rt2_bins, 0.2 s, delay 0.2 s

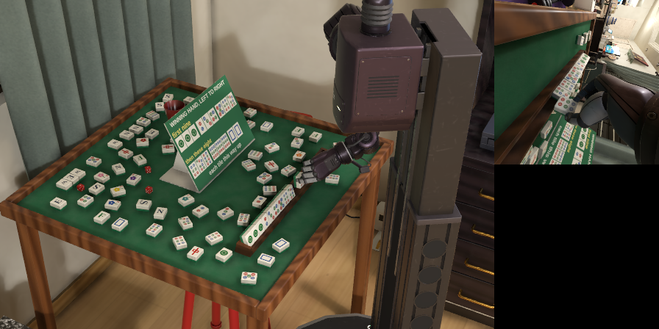R 151 -225 76, 69 -48 -55, 57 82 0, 13, tips 13 22 104, 13 57 105, 5 38 53, -9 36 47, -18 35 42. Base. Camera 476 1558 1367, -8 -82 -57, -100 10 0

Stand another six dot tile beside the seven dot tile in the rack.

0 132 127 117 128 128 128 255 128 128 128 128 128 128 128 128 128 128 128 128 128 128 128 128 128 128
